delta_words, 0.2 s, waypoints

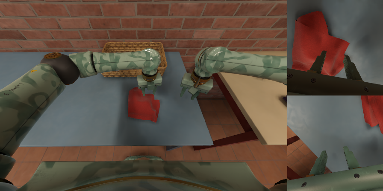R 222 403 270, 0 100 -1, -93 1 38, 43. L 30 435 311, 2 100 -3, 99 -2 16, 46. Base. Head 0 56. Camera 497, 0 83 56, 100 0 0

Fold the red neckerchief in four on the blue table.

R right 6 down 4 away 4 ccw 15 L right 24 down 6 away 10 tipaway 2 cw 9 tipleft 1 B499500500
